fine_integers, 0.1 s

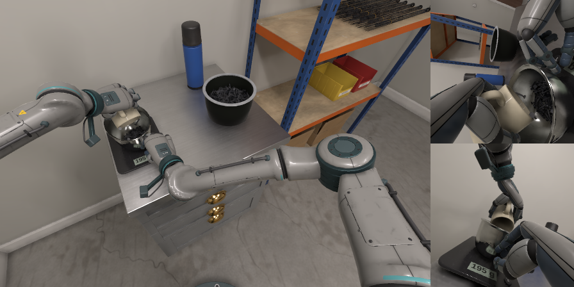R 518 227 60, 45 54 -72, 70 28 65, 6, tips 15 37 122, 23 58 122, 6 58 123, -9 31 78, -18 32 70. L 608 301 137, 53 33 -78, -59 80 -6, 69, tips 15 -4 124, 21 -90 123, 3 -86 123, -13 -87 120, -28 -89 104. Camera 127 2 570, 64 2 -77, 3 -100 0
51789,22716,6011,14182,24153,11262,610,1489,3710,12212,2343,5803,12196,622,5837,12279,-871,3133,7832,-1846,3241,7035,60775,30132,13723,-7994,23414,2021,6944,1547,-355,12361,2083,-8997,12251,346,-8602,12305,-1279,-8670,11957,-2772,-8895,10422

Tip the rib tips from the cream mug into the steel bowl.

51788,22716,6016,14179,24149,11269,589,1484,3716,12264,2339,5793,12216,620,5834,12282,-872,3106,7758,-1749,3200,7107,60271,29699,11904,-7947,23631,1954,5419,1908,-5760,10555,2024,-5888,12144,431,-6817,12009,-1242,-8043,11950,-2765,-8892,10423
